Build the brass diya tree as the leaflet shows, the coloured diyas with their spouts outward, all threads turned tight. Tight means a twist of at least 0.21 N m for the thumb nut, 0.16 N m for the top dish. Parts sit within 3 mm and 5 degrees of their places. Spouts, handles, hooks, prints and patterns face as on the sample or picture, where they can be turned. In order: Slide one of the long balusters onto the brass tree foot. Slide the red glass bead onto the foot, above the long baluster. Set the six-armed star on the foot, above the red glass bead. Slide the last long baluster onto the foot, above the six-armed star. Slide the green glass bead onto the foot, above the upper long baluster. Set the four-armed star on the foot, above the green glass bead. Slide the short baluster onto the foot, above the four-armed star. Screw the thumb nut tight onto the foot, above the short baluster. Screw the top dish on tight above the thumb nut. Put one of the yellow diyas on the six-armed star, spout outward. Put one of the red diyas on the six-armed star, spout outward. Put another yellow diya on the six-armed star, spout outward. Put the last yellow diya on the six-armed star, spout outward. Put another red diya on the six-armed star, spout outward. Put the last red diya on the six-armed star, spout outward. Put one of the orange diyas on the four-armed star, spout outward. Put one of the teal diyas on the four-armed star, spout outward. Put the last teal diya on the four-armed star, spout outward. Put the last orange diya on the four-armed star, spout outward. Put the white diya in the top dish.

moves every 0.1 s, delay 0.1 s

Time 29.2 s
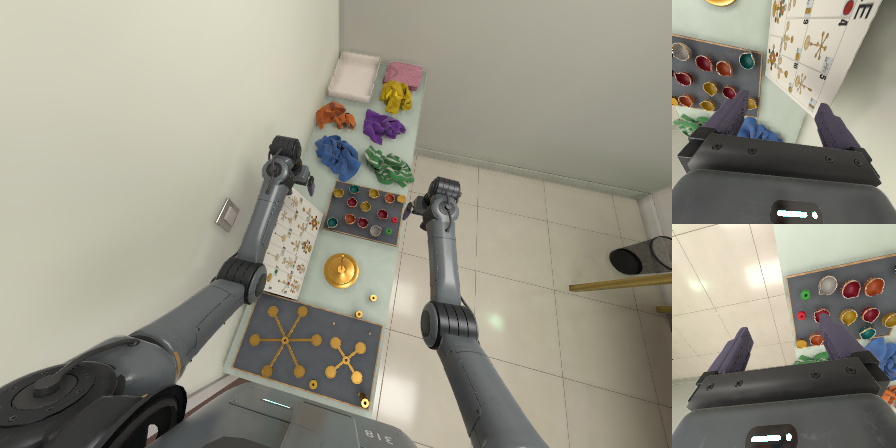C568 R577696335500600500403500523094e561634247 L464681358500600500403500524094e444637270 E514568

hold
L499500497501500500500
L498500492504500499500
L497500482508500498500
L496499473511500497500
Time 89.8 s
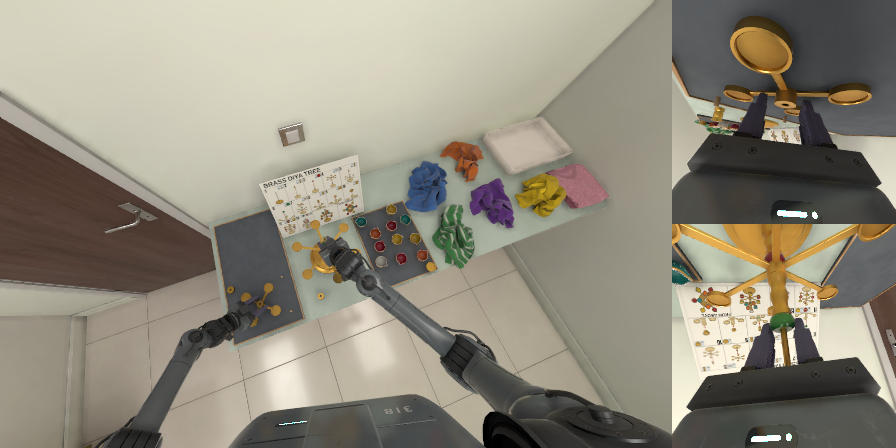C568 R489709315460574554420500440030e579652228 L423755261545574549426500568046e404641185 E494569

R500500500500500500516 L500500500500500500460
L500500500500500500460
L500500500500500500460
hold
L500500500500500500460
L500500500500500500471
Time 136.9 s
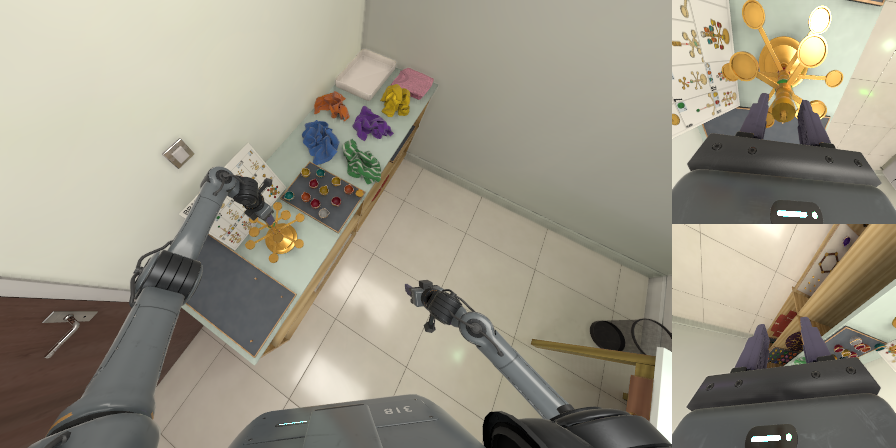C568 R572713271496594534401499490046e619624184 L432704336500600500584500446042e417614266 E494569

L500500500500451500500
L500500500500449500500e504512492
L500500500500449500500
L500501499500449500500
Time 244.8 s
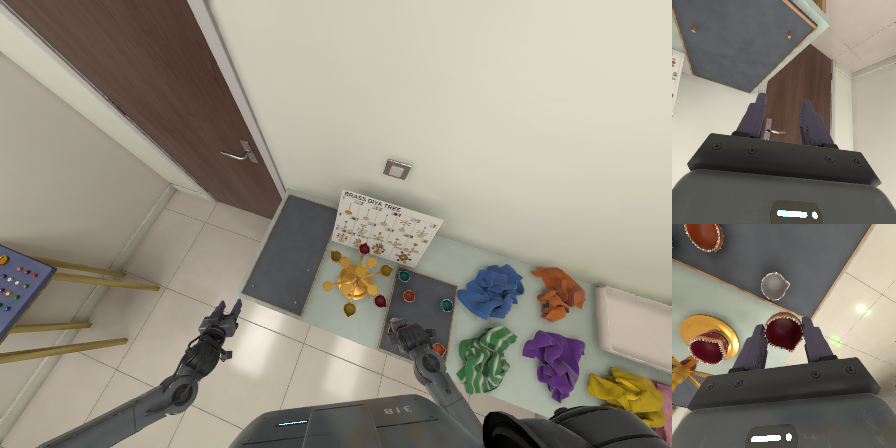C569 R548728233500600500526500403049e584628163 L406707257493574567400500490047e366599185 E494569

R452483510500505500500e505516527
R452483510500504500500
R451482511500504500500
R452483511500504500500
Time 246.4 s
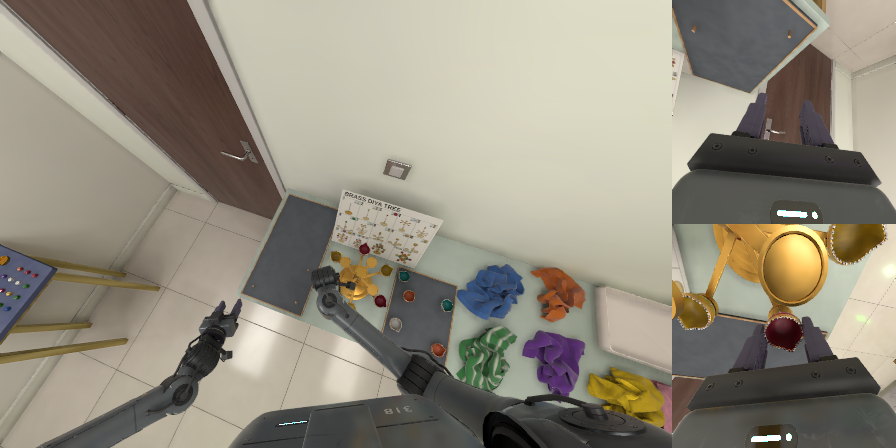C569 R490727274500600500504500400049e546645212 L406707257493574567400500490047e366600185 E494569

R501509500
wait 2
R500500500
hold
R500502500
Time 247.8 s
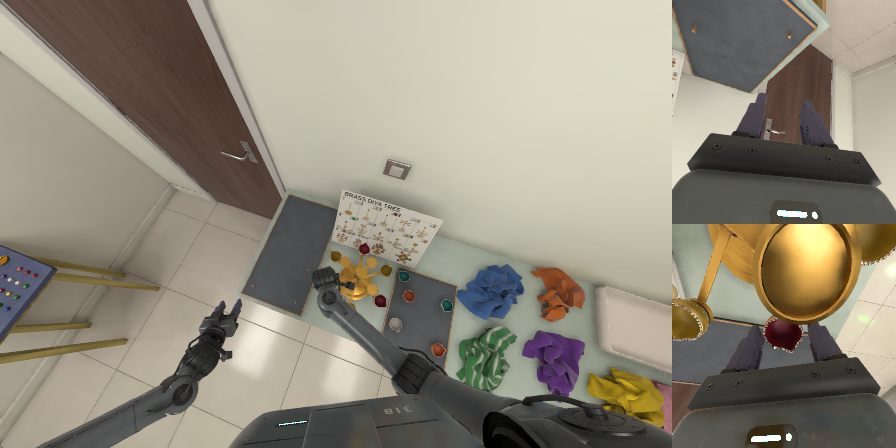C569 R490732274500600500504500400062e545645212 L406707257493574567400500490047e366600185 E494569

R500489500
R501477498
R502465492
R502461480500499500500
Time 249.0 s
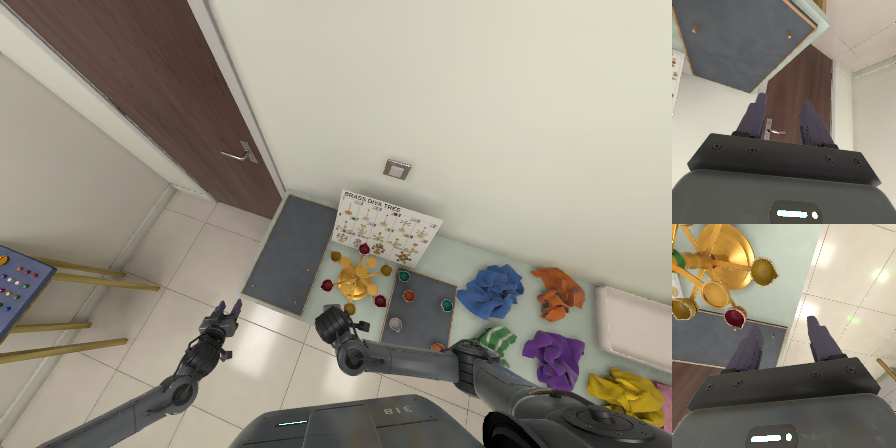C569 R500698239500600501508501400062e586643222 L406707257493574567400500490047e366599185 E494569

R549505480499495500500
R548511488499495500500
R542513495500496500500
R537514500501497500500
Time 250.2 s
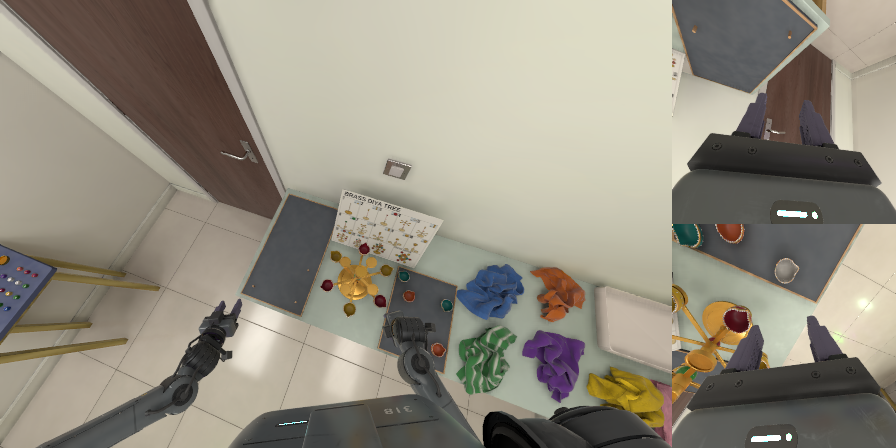C569 R551718240500600500525500403062e568628160 L406707257493574567400500490047e366599185 E494569

R532532530500498500500
R531532530500497500500
R532533530501497500500e490520537
R531532529501498500500e497519538
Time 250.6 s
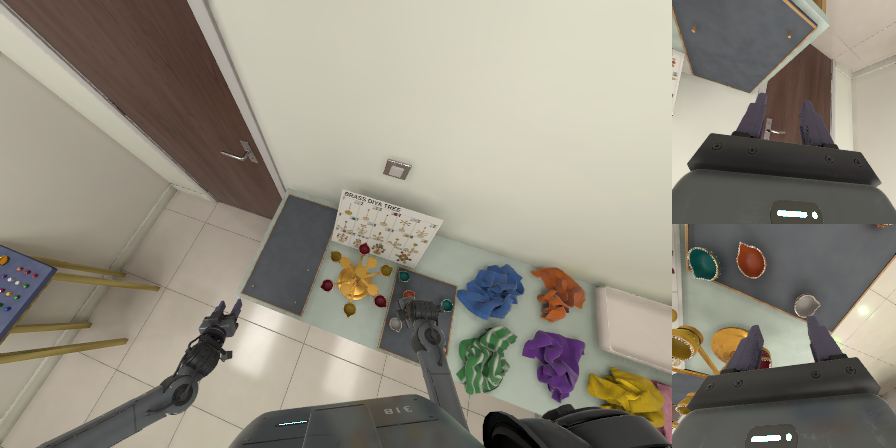C569 R566733253500600500529500404062e559637174 L406707257493574567400500490047e366599185 E494569

R528530527500498500500e505517538
R526525524500498499500
R518517517
R510510509500499500500
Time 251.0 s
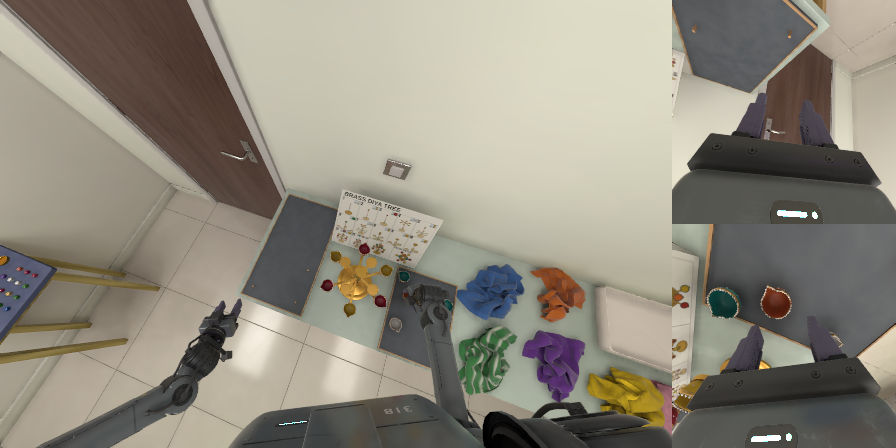C569 R577744263500600500532500405062e562643187 L406707257493574567400500490047e366599185 E494569

R504504503
R502501501
hold
R500500500
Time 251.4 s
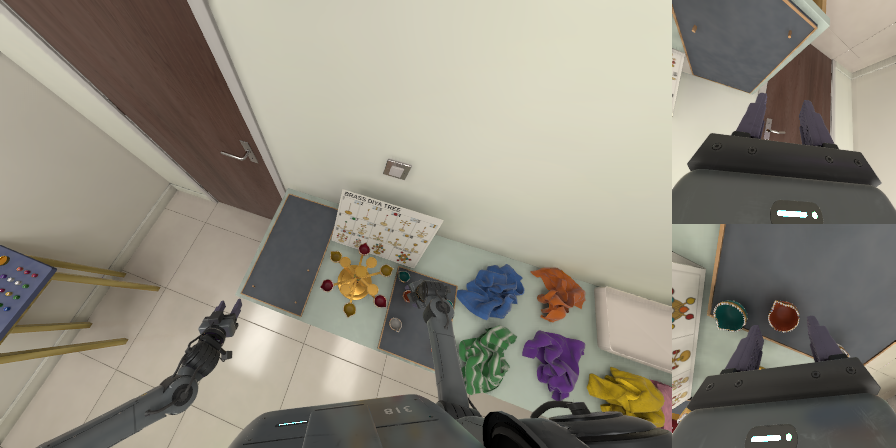C569 R580747265500600500532500405062e563644191 L406707257493574567400500490047e366599185 E494569

hold
hold
R500505500
R500511500
R500518500
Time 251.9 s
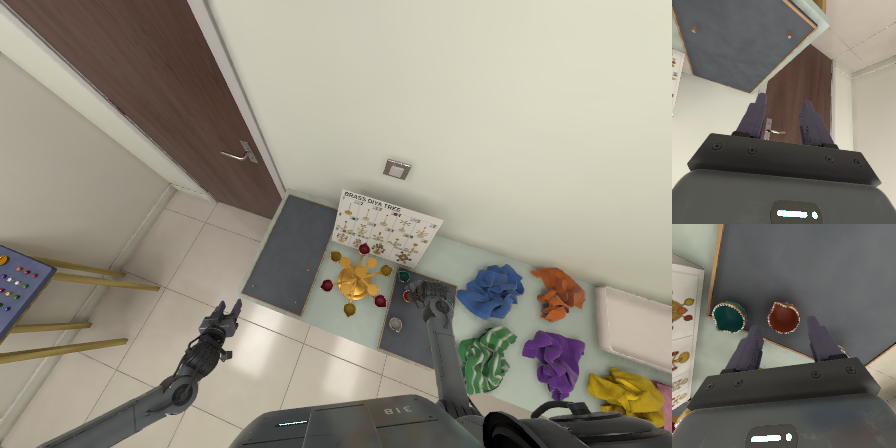C569 R580749265500600500532500405062e564644192 L406707257493574567400500490047e366599185 E494569

R500523501
R500520501
R500513500
R500506500
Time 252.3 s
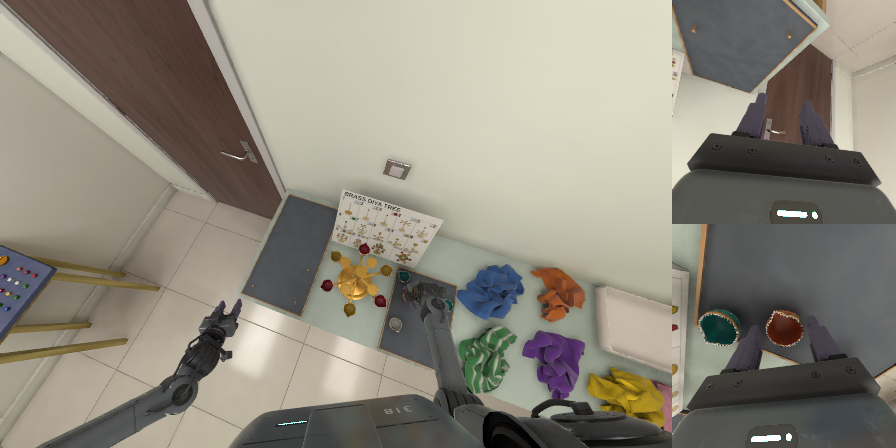C569 R580757266500600500532500405062e566645197 L406707257493574567400500490047e366599185 E494569

R500502500
hold
R500500500500499500460
R500500500500499500460
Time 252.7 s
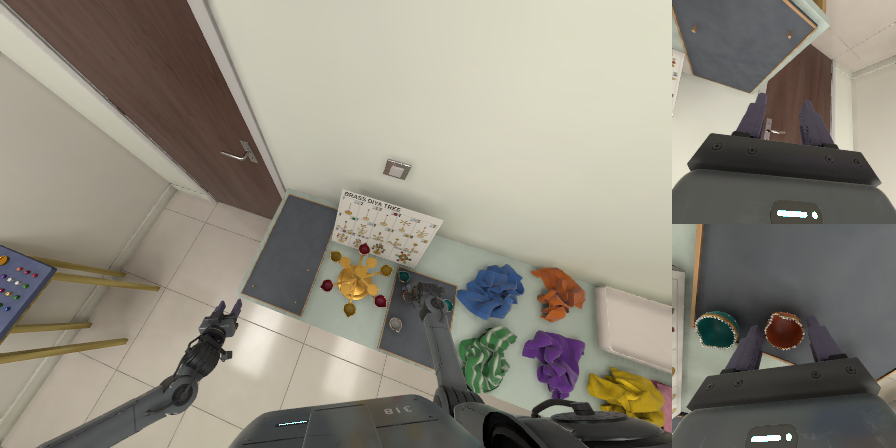C569 R580758266500600500533500405062e566645197 L406707257493574567400500490047e366599185 E494569

R500500500500500500460
hold
R500500500500500500460
R500500500500500500490
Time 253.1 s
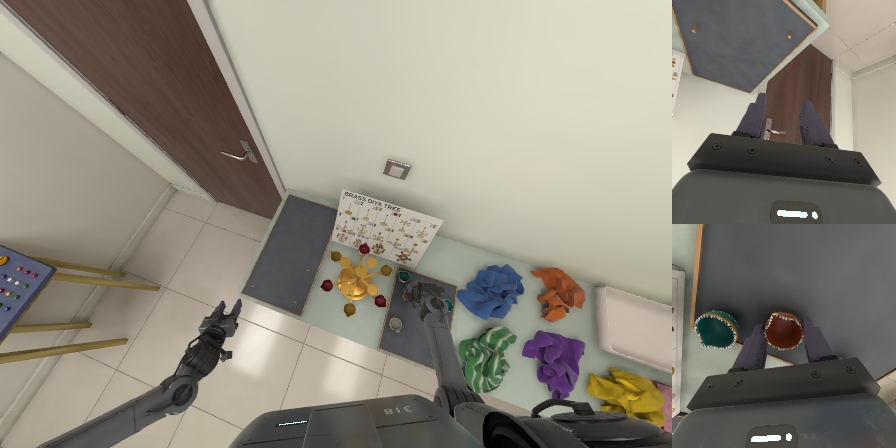C569 R580758266500600500533500406050e566645197 L406707257493574567400500490047e366599185 E494569

R500500500500500500490
R500500500500500500490
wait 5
R500492500e495499495
R500482500
R499470500
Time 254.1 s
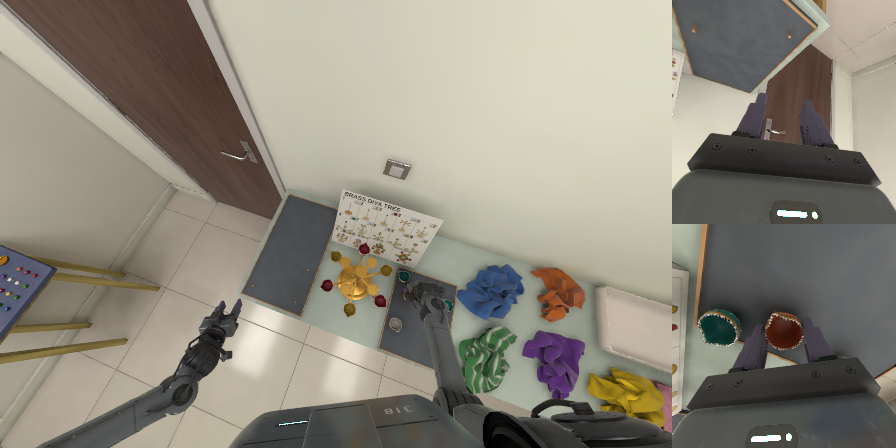C569 R580754266500600500533500406049e564645195 L406707257493574567400500490047e366599185 E494569

R497459501
R489454506500499500500
R481453512500497500500
R474456517500496500500
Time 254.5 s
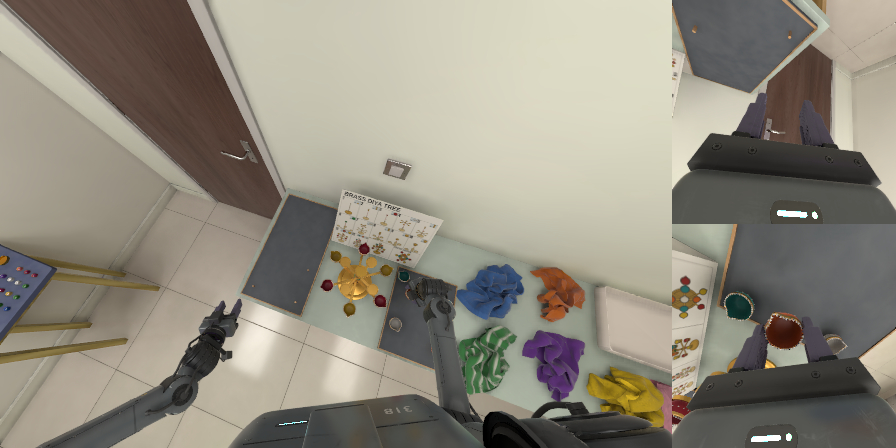C569 R575735268500600501535500406049e562643187 L406707257493574567400500490047e366599185 E494569

R470459519500496500500
R466462520499496500500
R464465522499495500500
R463467524500494501500
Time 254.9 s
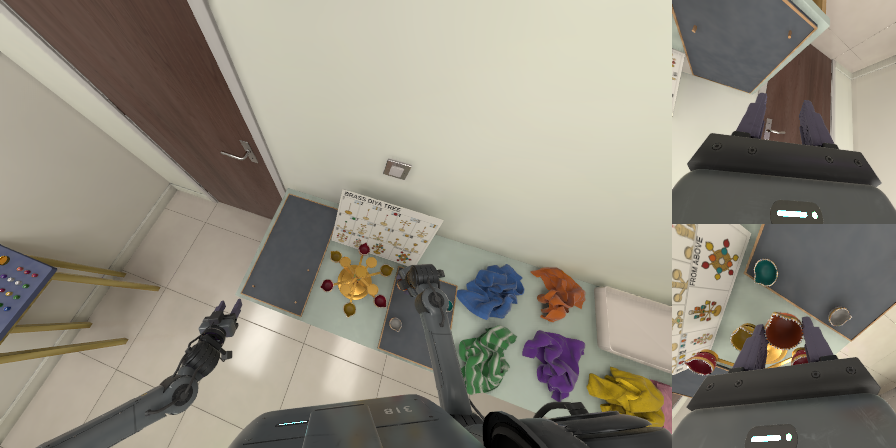C569 R561717277501600500541500409049e565643189 L406707257493574567400500490047e366599185 E494569

R462469524500495501500
R460472525500495500500
R460475525500494500500
R462482524500495501500
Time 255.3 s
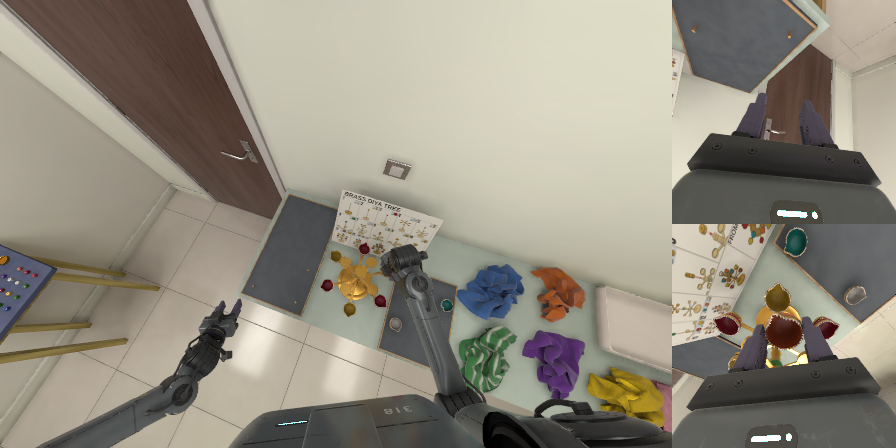C569 R543705288501600500549500413049e566646201 L406707257493574567400500490047e366599185 E494569

R465490521500496501500
R478502513500497500500
R492511505
R499510500
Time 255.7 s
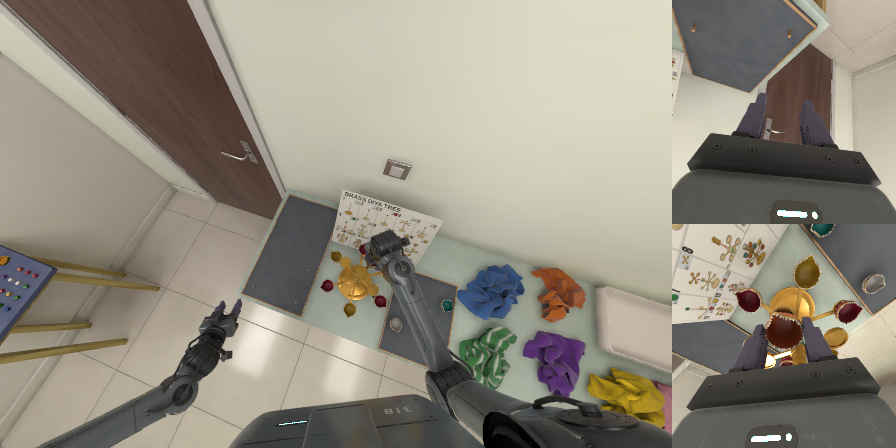C569 R533704294501600500553500415049e564647209 L406707257493574567400500490047e366600185 E494569

hold
hold
hold
R501504500
R501507501500499500513
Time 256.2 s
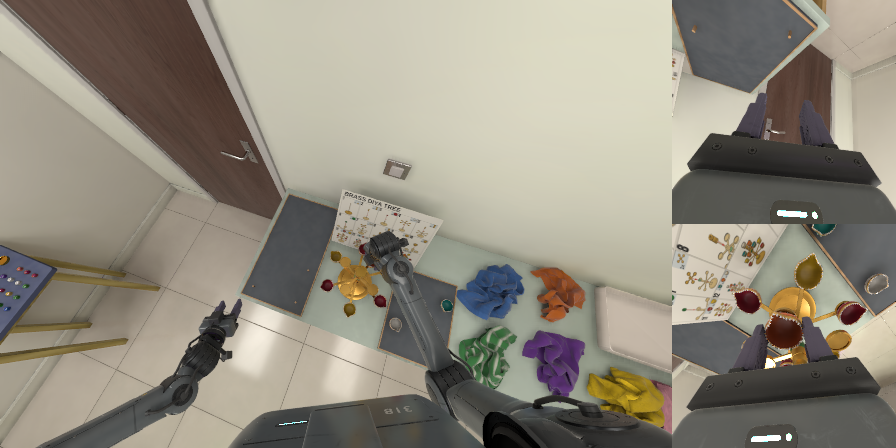C569 R533706294500600500553500415049e564647209 L406707257493574567400500490047e366599185 E494569

R500505501
hold
R500501499
R500499499
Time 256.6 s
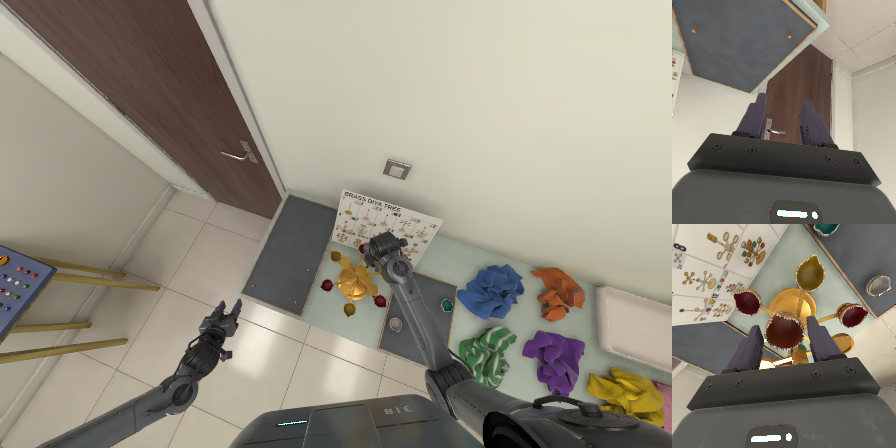C569 R533707294500600500553500415062e564647209 L406707257493574567400500490047e366599185 E494569

R500492500
R502485501500501500500
R510482503500504500500
R520486505500508500500
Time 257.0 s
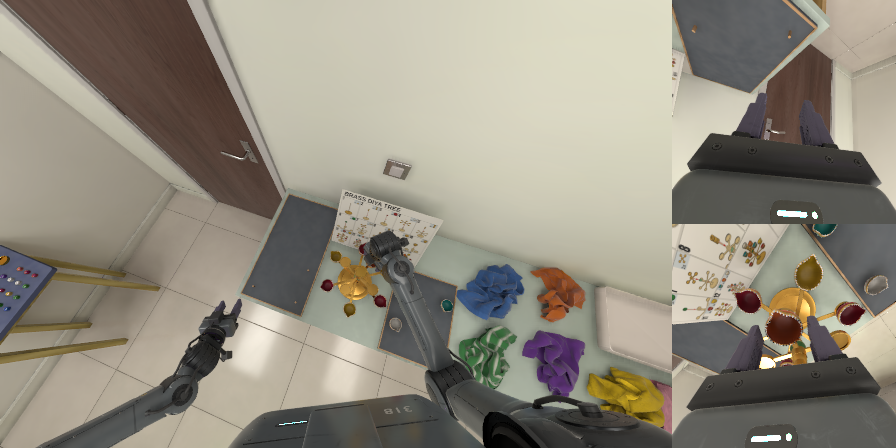C569 R534704294500600500553500415062e564646209 L406707257493574567400500490047e366599185 E494569

R531505507500513500500
R538525507500517500500
R540536505500517500500
R539539502500517500500
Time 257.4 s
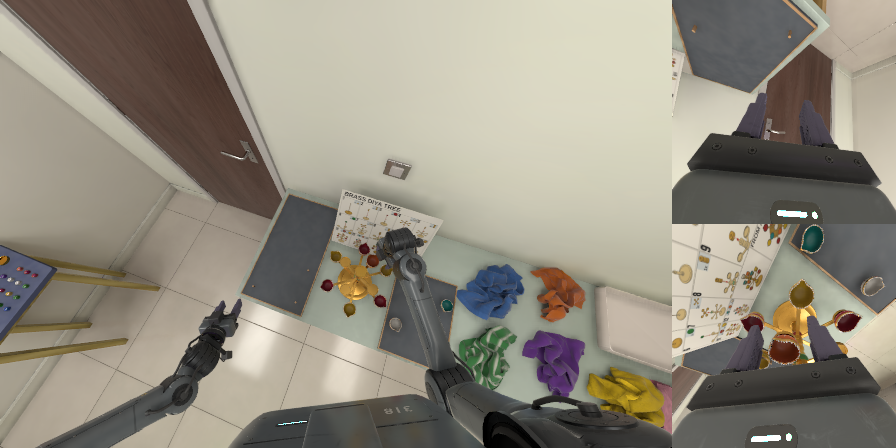C569 R549708297500600500533500406062e563647208 L406707257493574567400500490047e366599185 E494569

R537540498500516500500
R535541494500516499500e494500501
R532542490501515499500e493500501
R529542486501514500500
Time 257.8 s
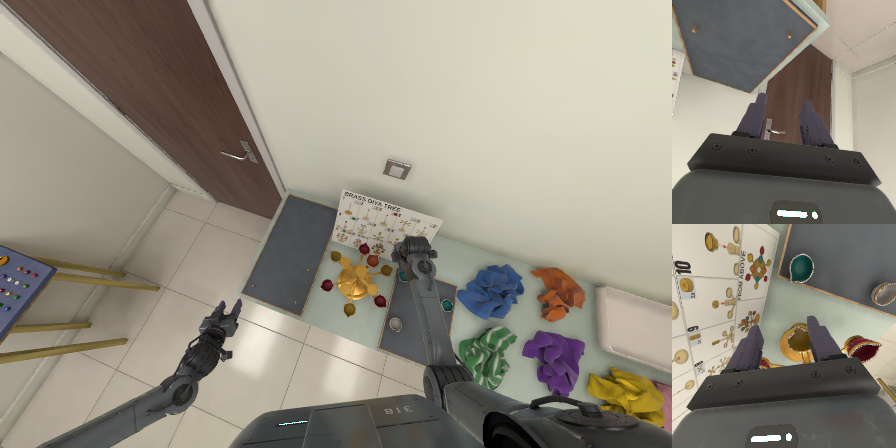C569 R565726296500600500508500400062e561646209 L406707257493574567400500490047e366599185 E494569

R527541483500512500500
R522537483500511499500
R514526487500508499500
R508516491500504500500
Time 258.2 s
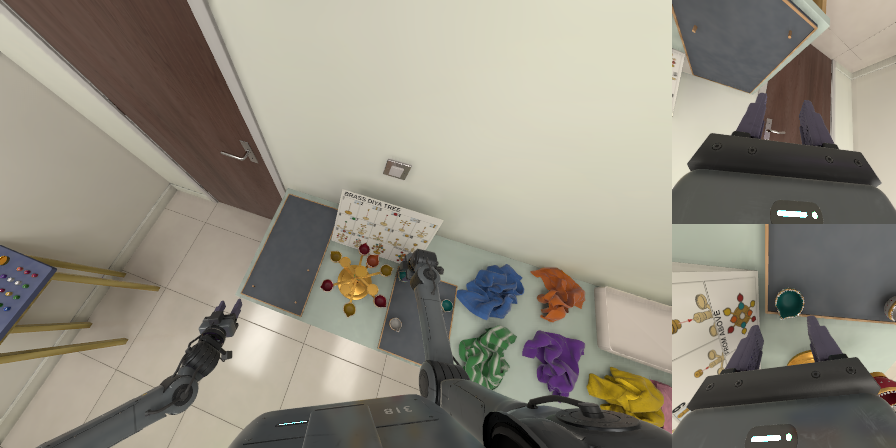C569 R575742290500600500492500400062e560647210 L406707257493574567400500490047e366600185 E494569

R504507496501502500500
R501503498
hold
hold
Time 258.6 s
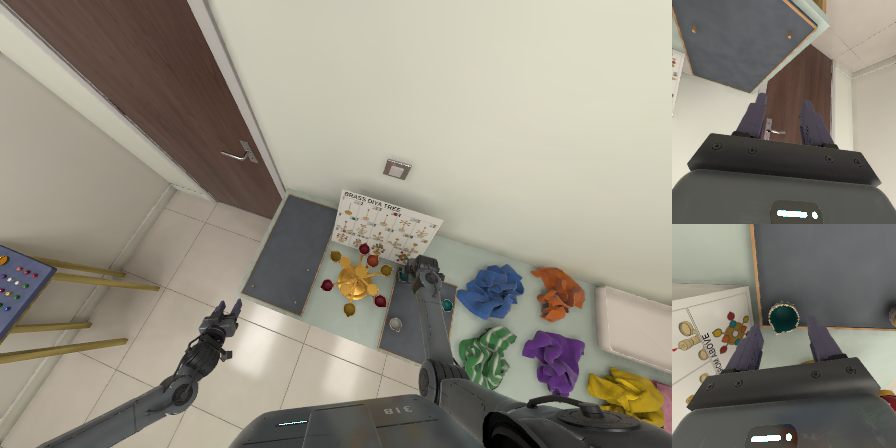C569 R577747287500600500487500401062e560647210 L406707257493574567400500490047e366600185 E494569

hold
hold
R500505500
R500511501
R500518501499500500500
